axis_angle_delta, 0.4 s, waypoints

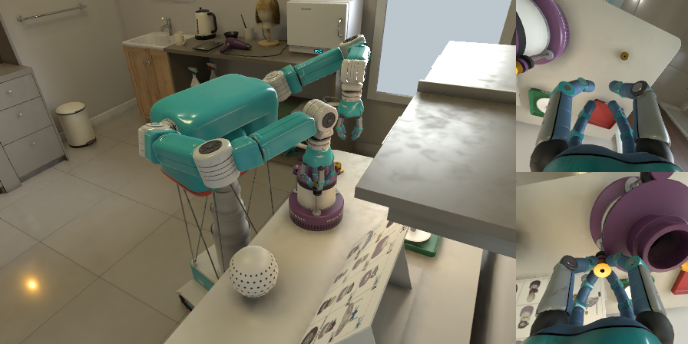R 467 -24 174, -1 2 -100, 66 75 0, 19, tips 0 -16 123, 17 0 123, 0 16 123, -15 0 123. L 404 238 203, 1 0 -100, -97 23 -1, 32, tips 0 23 123, 23 0 123, 0 -23 123, -23 0 123. Base. Camera 961 -734 783, -60 58 -55, 72 69 -6

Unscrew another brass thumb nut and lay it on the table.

right position: 0.0 -0.1 0.0; rotation: -0.11 0.06 -0.99 4.1; gripper: 0.5; thumb: 0.0 0.3 -0.1; index: -0.4 0.0 -0.2; middle: 0.0 -0.4 -0.2; ring: 0.4 0.0 -0.2
left position: -0.1 -0.1 0.0; rotation: 0.13 -0.27 0.95 0.3; gripper: 3.1; thumb: 0.0 0.0 0.0; index: -0.1 0.0 0.0; middle: 0.0 0.0 0.0; ring: 0.0 0.0 0.0
base: 0.1 0.0 0.0
